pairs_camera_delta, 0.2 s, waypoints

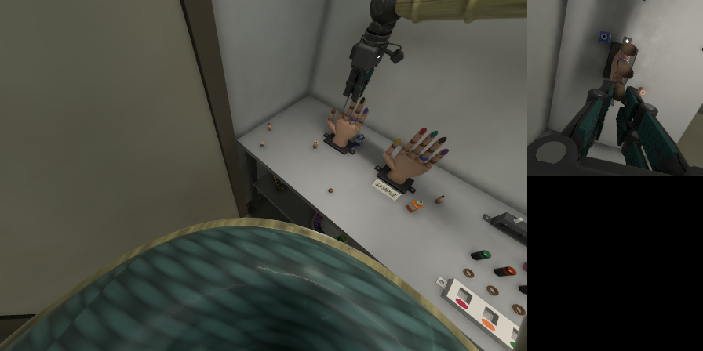R 306 -286 643, 2 54 84, -72 59 -36, 17. Camera 1367, 0 -56 -83

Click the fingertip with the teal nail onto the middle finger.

position x=+0 y=+5 z=+7 rotation rx=+0.0 ry=-0.1 rz=+0.0 grip=-16
